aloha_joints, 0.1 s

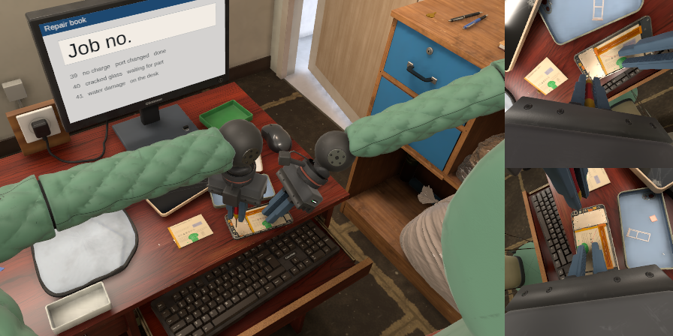R joints 86 62 -120 121 97 -24 -37, 605 -192 21, 12 66 -74, 99 -17 0, 13. L joints 75 19 -94 108 73 -86 -141, 620 -112 56, 0 0 -100, -78 -63 -1, 13. Torso joints 658. Base. Camera 95 211 824, 58 -40 -71, -53 -85 4
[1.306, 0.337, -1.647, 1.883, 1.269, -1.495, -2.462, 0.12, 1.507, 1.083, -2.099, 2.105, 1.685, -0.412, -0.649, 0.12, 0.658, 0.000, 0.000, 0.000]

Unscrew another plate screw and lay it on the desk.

[1.306, 0.338, -1.646, 1.882, 1.271, -1.495, -2.464, 0.00, 1.505, 1.078, -2.104, 2.101, 1.677, -0.413, -0.640, 0.12, 0.658, 0.000, 0.000, 0.000]
